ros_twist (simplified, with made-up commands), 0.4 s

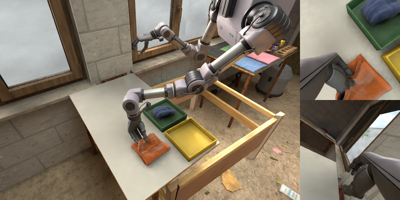R 529 -294 282, 42 1 -91, 90 13 42, 36, tips 15 21 124, 23 72 125, 5 72 125, -13 73 121, -33 73 110. L 510 291 47, -43 62 -65, -35 55 76, 0, tips 13 -36 124, 21 -49 125, 5 -51 126, -11 -47 121, -28 -49 109. Base. Camera 523 845 759, -5 -78 -63, -100 7 0

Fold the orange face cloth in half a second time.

right_twist: {linear: {x: 0.000, y: 0.000, z: 0.000}, angular: {x: 0.00, y: 0.00, z: 0.00}}
right_gripper: {position: 0.036}
right_thumb: {thumb_x: 0.000, thumb_y: 0.000, thumb_z: 0.000}
right_index: {index_x: 0.000, index_y: 0.000, index_z: 0.000}
right_middle: {middle_x: 0.000, middle_y: 0.000, middle_z: 0.000}
right_ring: {ring_x: 0.000, ring_y: 0.000, ring_z: 0.000}
right_little: {little_x: 0.000, little_y: 0.000, little_z: 0.000}
left_twist: {linear: {x: 0.016, y: -0.025, z: -0.020}, angular: {x: 0.08, y: 0.05, z: -0.02}}
left_gripper: {position: 0.000}
left_thumb: {thumb_x: 0.000, thumb_y: 0.000, thumb_z: 0.000}
left_index: {index_x: 0.000, index_y: 0.000, index_z: 0.000}
left_middle: {middle_x: 0.000, middle_y: 0.000, middle_z: 0.000}
left_ring: {ring_x: 0.000, ring_y: 0.000, ring_z: 0.000}
left_little: {little_x: 0.000, little_y: 0.000, little_z: 0.000}
cmd_vel: {linear: {x: 0.000, y: 0.000}, angular: {z: 0.000}}
